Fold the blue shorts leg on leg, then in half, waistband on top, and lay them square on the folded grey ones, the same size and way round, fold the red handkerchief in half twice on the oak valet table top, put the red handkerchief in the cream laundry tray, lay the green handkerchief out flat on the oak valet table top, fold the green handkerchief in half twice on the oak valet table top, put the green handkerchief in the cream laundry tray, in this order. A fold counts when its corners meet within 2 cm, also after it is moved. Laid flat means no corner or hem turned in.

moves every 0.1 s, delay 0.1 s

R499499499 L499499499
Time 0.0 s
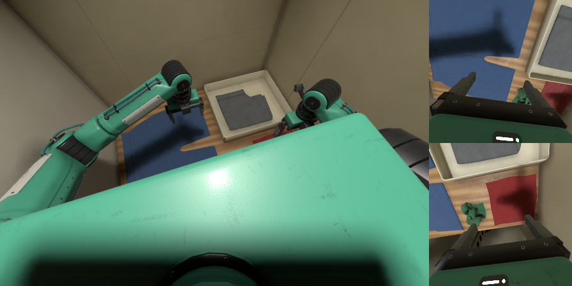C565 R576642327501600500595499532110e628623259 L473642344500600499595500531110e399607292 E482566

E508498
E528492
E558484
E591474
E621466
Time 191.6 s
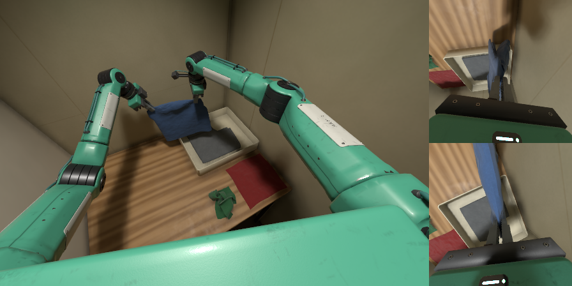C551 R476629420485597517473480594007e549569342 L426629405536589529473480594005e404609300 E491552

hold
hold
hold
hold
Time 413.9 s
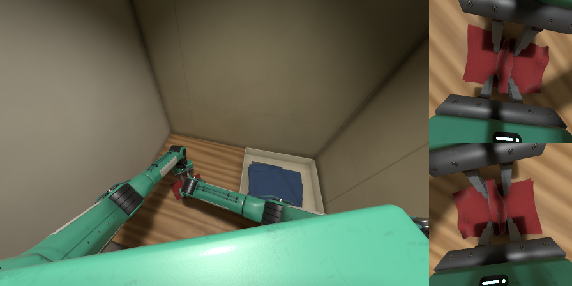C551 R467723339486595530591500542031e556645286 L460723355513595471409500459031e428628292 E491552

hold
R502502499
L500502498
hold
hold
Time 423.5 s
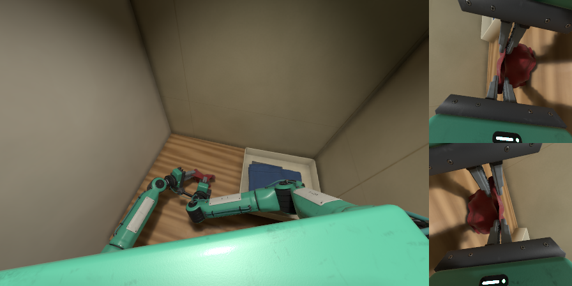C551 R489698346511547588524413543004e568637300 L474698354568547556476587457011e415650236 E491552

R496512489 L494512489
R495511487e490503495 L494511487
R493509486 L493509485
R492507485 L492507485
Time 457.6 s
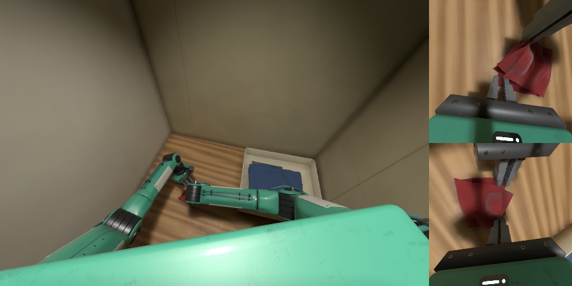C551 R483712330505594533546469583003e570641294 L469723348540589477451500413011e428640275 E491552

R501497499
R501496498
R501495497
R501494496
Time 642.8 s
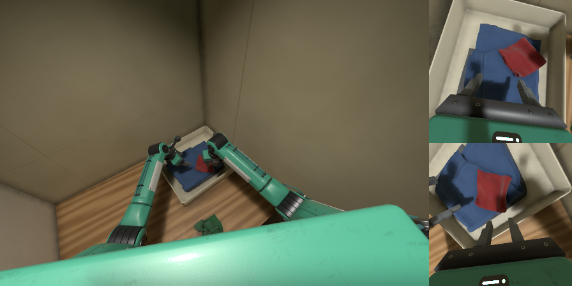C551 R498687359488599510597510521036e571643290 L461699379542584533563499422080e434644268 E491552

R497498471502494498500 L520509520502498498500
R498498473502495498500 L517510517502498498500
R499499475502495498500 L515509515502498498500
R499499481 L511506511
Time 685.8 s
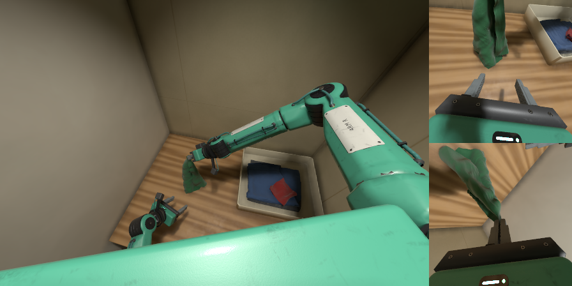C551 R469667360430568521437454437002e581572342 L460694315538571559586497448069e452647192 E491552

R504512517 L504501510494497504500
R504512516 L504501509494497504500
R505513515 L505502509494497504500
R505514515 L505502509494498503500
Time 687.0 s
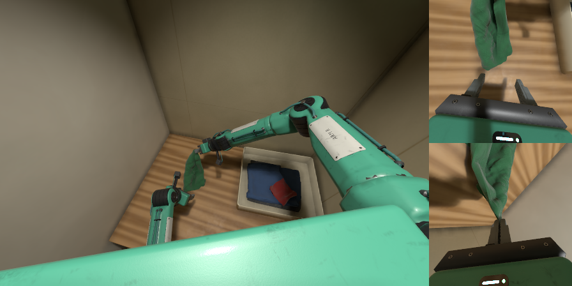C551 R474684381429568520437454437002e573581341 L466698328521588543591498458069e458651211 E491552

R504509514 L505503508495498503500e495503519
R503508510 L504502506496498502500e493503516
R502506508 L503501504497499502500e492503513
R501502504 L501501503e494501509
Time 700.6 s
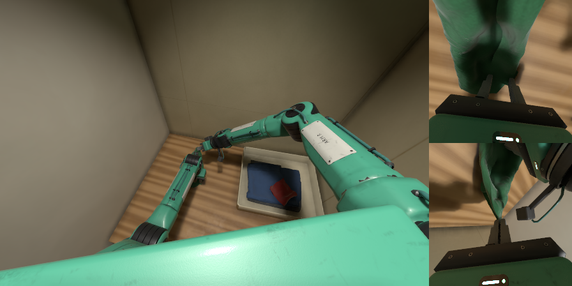C551 R476690388430568521437454438002e569585339 L475721353500600500598500480037e450645266 E491552

L495500501
L498502500
L499504499
L500503499
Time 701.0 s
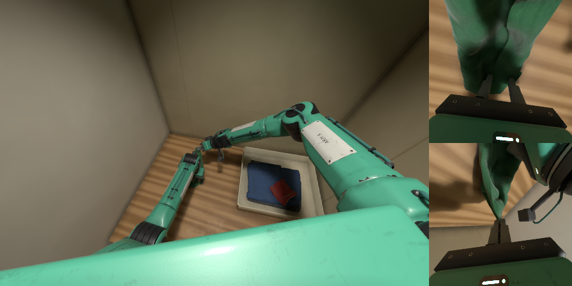C551 R476690388430568521437454438002e569585339 L473722354500600500598500480037e449644267 E491552

hold
hold
hold
L499501499
L499504499
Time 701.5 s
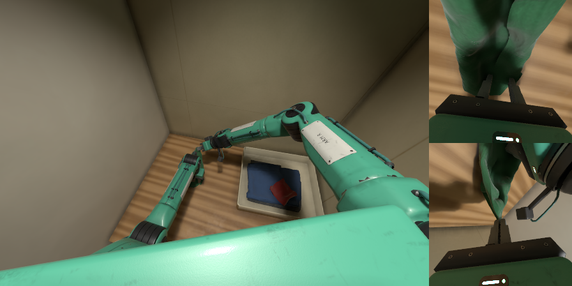C551 R476690388430568521437454437002e569585339 L473722354500600500598500480037e449644267 E491552

L499505499
L500504499
hold
L499503499
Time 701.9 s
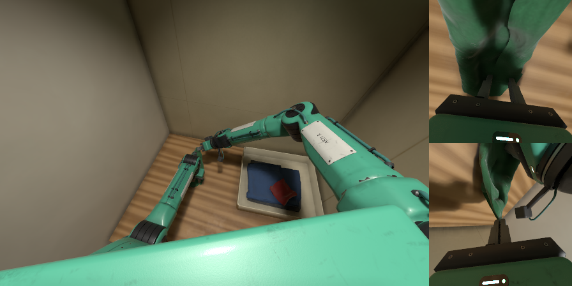C551 R476690388430568521437454437002e569586340 L473723355501600500598499479037e449644268 E491552

L499502498
hold
hold
hold
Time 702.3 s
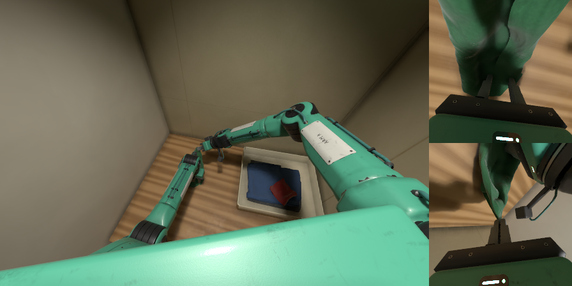C551 R476690388430568521437454437002e569586339 L473723355501600500598499479037e449644267 E491552

hold
L499502499499499500500
L499502499499499499500
L499502498500500499500
L499502498
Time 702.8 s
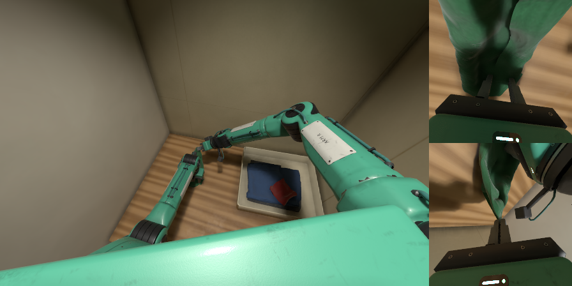C551 R476690388430568521437454437002e569586339 L473723355502600500598498480037e449644268 E491552

L499502498500500500500
hold
hold
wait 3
L499503498
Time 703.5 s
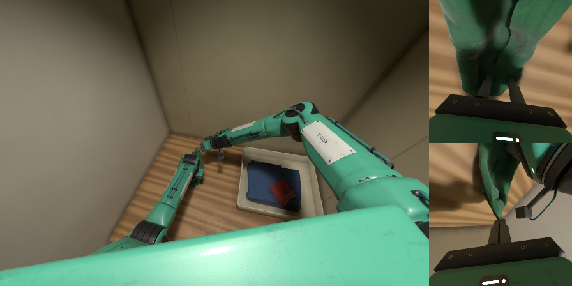C551 R476690388430568521437454437002e569586339 L473723355502600500598498480037e449644267 E491552

L499503498499500500497
hold
L499503498500500499497
hold
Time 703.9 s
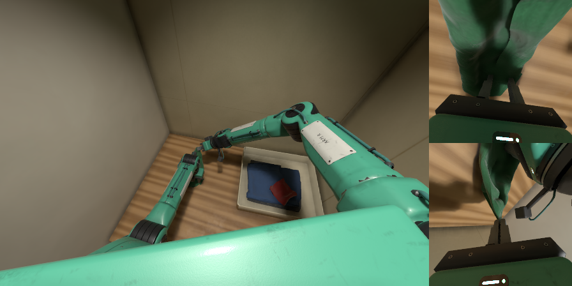C551 R476690388430568521437454437002e569586340 L473723355502600499598497480032e449644268 E491552

L500503498500500500497
L500503498499500500500
L500503498499500499497
hold
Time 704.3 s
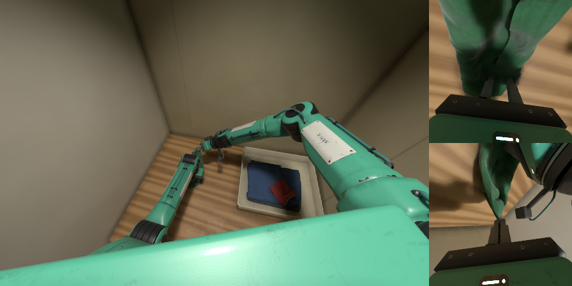C551 R476690388430568521437454437002e569586340 L473723355503600499598497480027e449644268 E491552

L499503498500500500497
hold
L500503497500500500497
hold
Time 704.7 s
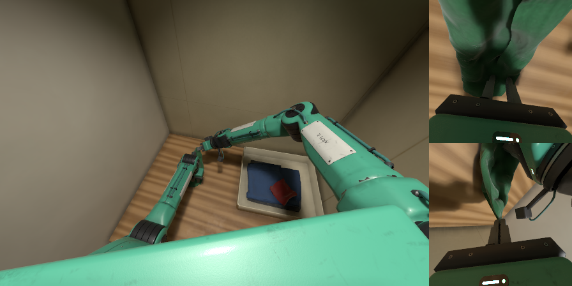C551 R476690388430568521437454437002e569586340 L473723355503600499598497480022e449644268 E491552

L499504497500500500497
hold
L499503498499500500497
hold
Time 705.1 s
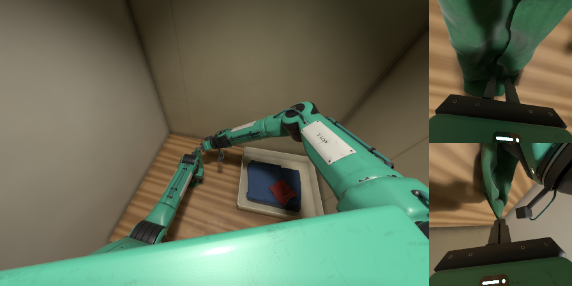C551 R476690388430568521437454437002e569586340 L473723355503600500598497480018e449644268 E491552

L499503498499500500497
L499503497500500500500
L499503497500500500497
hold
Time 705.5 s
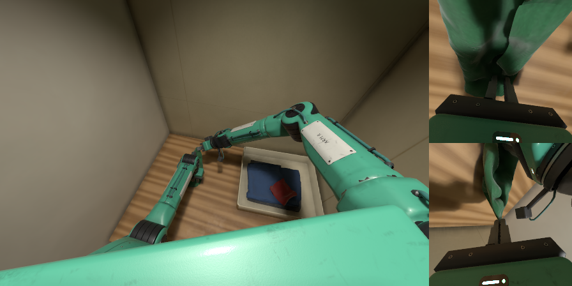C551 R476690388430568521437454438002e569586339 L473723355504600499598496480013e449644268 E491552

L499504498500500500497
hold
hold
L499503498499500501497
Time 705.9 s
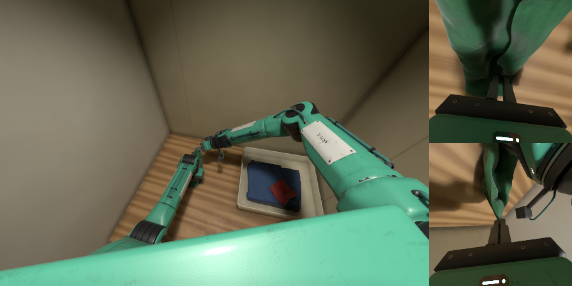C551 R476690388430568521437454437002e569586340 L473723355504600500598496480011e449644268 E491552

hold
L498503498500500500497
L498503498500500500500
hold
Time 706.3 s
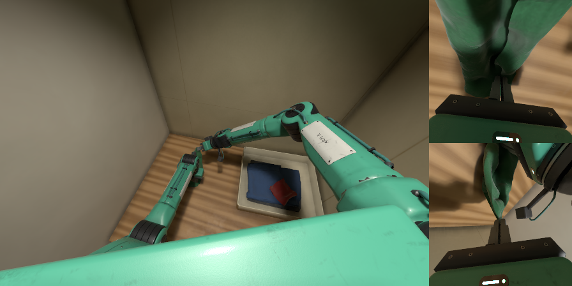C551 R476690388430568521437454437002e569586340 L473723355504600499598496480004e449644268 E491552

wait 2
L499504497500500501506
hold
L498503498499500500500
hold
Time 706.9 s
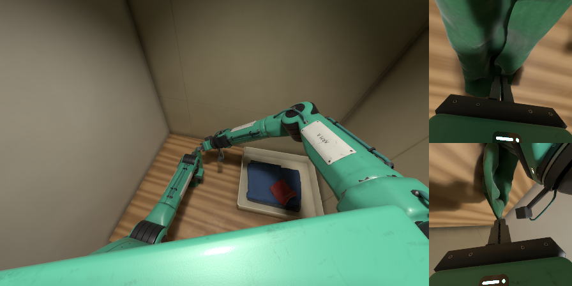C551 R476690388430568521437454437002e569586340 L473723355503600500598497480004e449644268 E491552

hold
hold
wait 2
L498499497501500501500
L497495496502500501500
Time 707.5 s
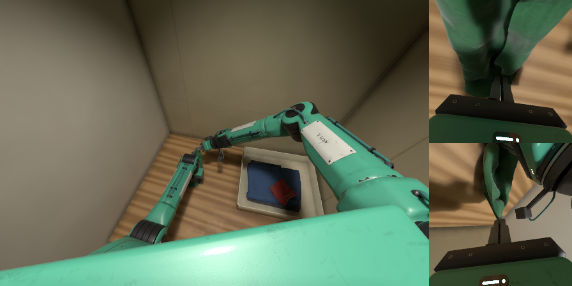C551 R476690388430568521437454437002e569586340 L473723355504600499598496480004e449644268 E491552

L495490495503500500500
L495486495504501500506
L495482495505501500500
L495481495505501500500
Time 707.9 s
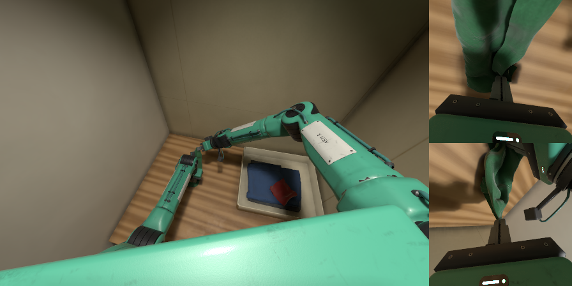C551 R476690388430568521437454438002e569585339 L472719353503600504598498479002e447647261 E491552

L494482496504501500500
L495483496504501501500
L496483497504501501500
L496486496504501500500
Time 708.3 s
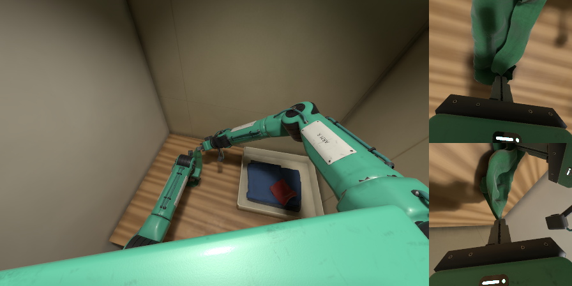C551 R476690388430568521437454437002e569585339 L470711352503599511597500477002e444649255 E491552

L497489497503501500500
L498492497502501500500
L499495498
hold
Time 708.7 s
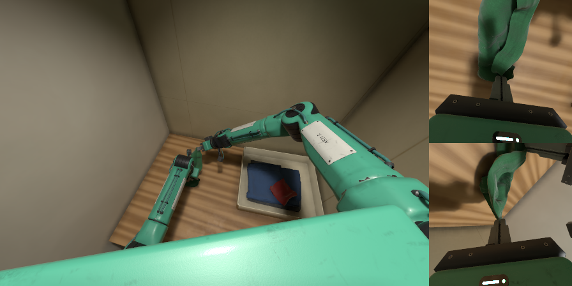C551 R476690388430568521437454437002e569585339 L468707351503599514597500476002e443650253 E491552

hold
hold
R500499499500502500500
R500499499500505500500
R500499499501508500500
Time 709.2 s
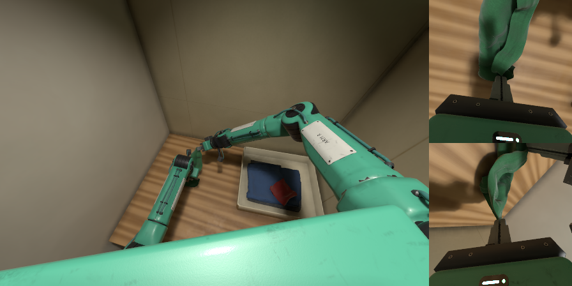C551 R476690388430568521436454438002e570586339 L468707351503599514597500476002e443650253 E491552

R500499499501510500500
R500499499501510501500
R500498499501511501500
R500498499501511501500
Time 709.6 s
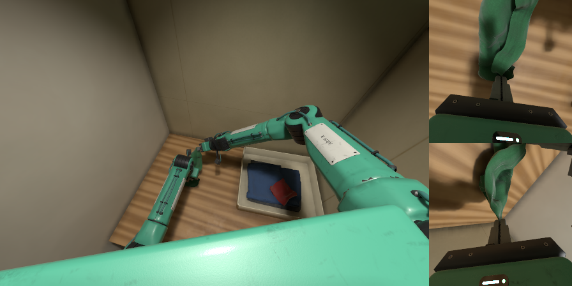C551 R476690388433567532428454448002e574590337 L468707351503599514597500476002e443650253 E491552

R500498500501511501500
R500498499500511500500
R501498499500511500500
R502498499499511500500
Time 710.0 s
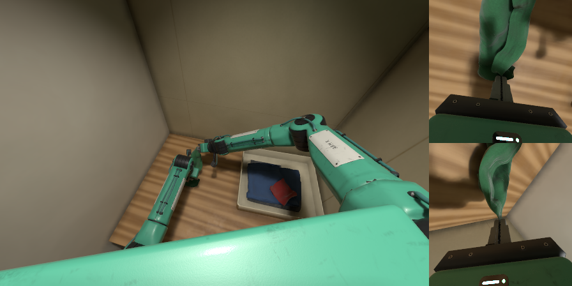C551 R476689389439567543421454460002e577595335 L468707351503599514597500476002e443650253 E491552

R502497500498511500500
R502495499497511499500
R503495499497511499500
R504495499498511499500
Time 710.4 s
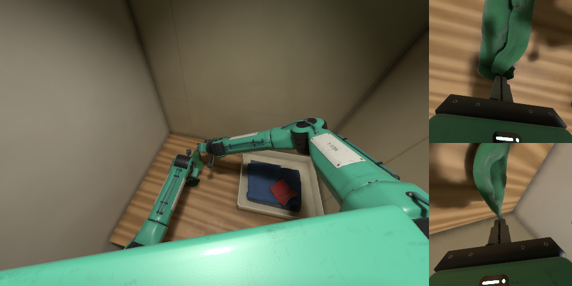C551 R478688389447569549415453475002e578596334 L468707351503599514597500476002e443650253 E491552

R505495499498510499500
R504494498498509499500
R504494498498508500500
R503495498498507500500
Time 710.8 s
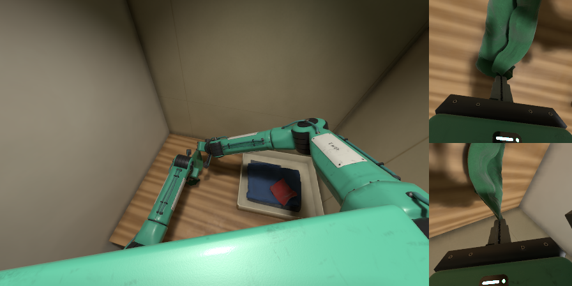C551 R480686389455571554412454489002e579596334 L468707351503599514597500476002e443650253 E491552

R503497499499505500500
R501497499
hold
hold
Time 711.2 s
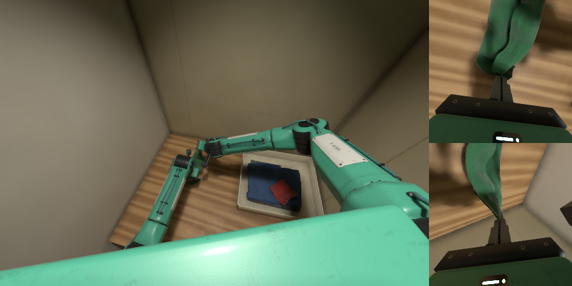C551 R481685389459572556412453494002e579596334 L468707351503599514597500476002e443650253 E491552

hold
hold
R500498499498502498500 L500494498500500499500
R501497498496503495500 L500489497501500498500
R501496496494503493500 L500485496501501497500
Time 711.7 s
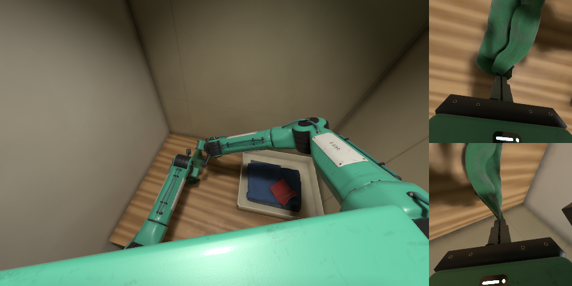C551 R481685389461574555411455496002e578596334 L468706351504599514597500476002e443650253 E491552

R502496494493504492500 L500483494501501496500
R502495493493505491500 L500480493501501495500
R502495492492505490500 L500480492500502495500
R503494492492505490500 L501480492500502496500
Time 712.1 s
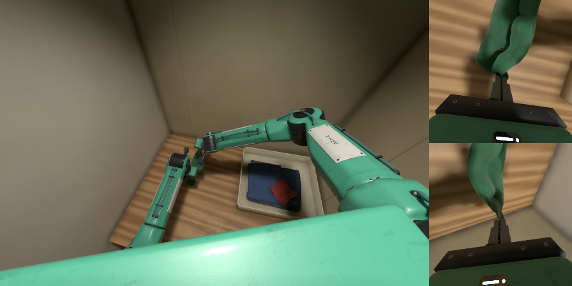C551 R481683387473583549406466505002e574589338 L469699349510598516596494474002e442651250 E491552

R504494492492505491500 L502481491501501496500
R504494491492505491500 L502482490501501496500
R504494490492505490500 L502482489501501495500
R504493490492505490500 L503482489501502495500
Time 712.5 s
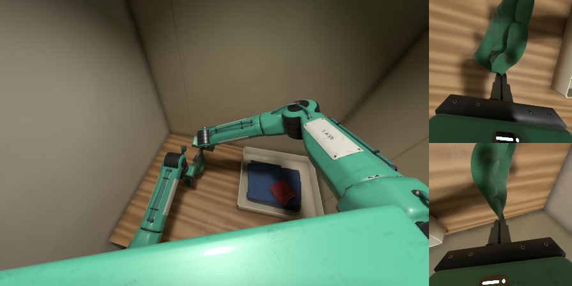C551 R483681383490591539403482516002e566583340 L470690345517597516595488472002e441652245 E491552

R504494490492505491500 L503483489501502495500
R504494489492505491500 L503484489500501496500
R505493489492506490500 L504485488500501496500
R505493488492505490500 L504485487501501495500
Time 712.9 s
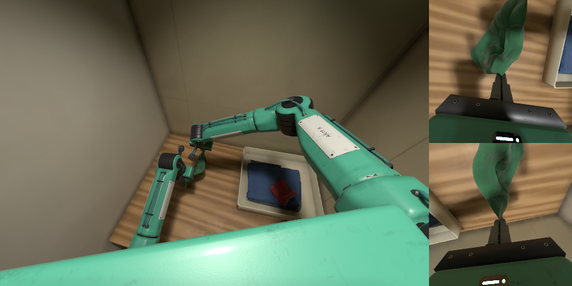C551 R485679379506596528403498525002e561580341 L471683340524596517594482470002e441652242 E491552

R505493487492505491500 L504486487501502495500
R506493487492505491500 L504486486501502495500
R505492487492505491500 L504486486501501496500
R506493487492505490500 L504488486500501496500
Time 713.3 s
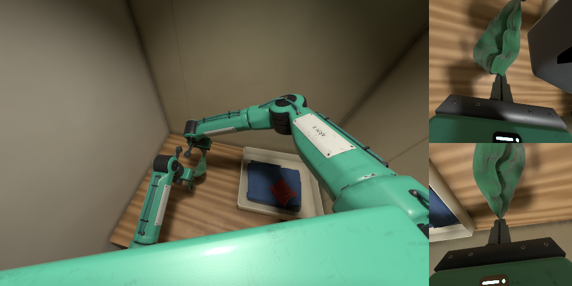C551 R487677375518597518405512530002e557580341 L473678336530594518592477468002e441653238 E491552

R506492486492505491500 L505489485500501495500
R506492485492505493500 L506488484501501496500
R507491484493504495500 L507488482501501498500
R510492481495503499500 L510489479501501500500
